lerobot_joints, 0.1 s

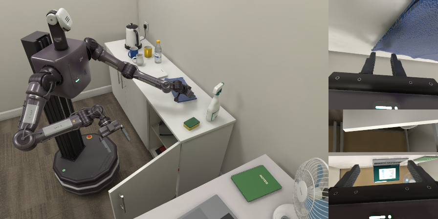R joints 13 60 -38 131 11 -86 72, 508 -291 876, 71 -41 -58, 50 87 0, 110. L joints 53 13 -31 34 26 -60 46, 760 412 773, 42 61 -67, -82 57 0, 34. Torso joints 626. Camera 952 -1010 1802, -21 74 -64, 96 29 2
{"right_j1.pos": 13.3, "right_j2.pos": 59.8, "right_j3.pos": -37.6, "right_j4.pos": 131.1, "right_j5.pos": 10.8, "right_j6.pos": -86.5, "right_j7.pos": 72.0, "right_grip.pos": 100, "left_j1.pos": 53.4, "left_j2.pos": 12.8, "left_j3.pos": -31.4, "left_j4.pos": 33.7, "left_j5.pos": 26.0, "left_j6.pos": -59.6, "left_j7.pos": 46.3, "left_grip.pos": 31, "t1.pos": 625.6}

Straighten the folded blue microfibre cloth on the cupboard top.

{"right_j1.pos": 13.3, "right_j2.pos": 59.9, "right_j3.pos": -37.6, "right_j4.pos": 131.2, "right_j5.pos": 10.8, "right_j6.pos": -86.5, "right_j7.pos": 72.1, "right_grip.pos": 100, "left_j1.pos": 52.5, "left_j2.pos": 14.1, "left_j3.pos": -31.5, "left_j4.pos": 38.4, "left_j5.pos": 27.5, "left_j6.pos": -62.8, "left_j7.pos": 44.3, "left_grip.pos": 31, "t1.pos": 625.6}
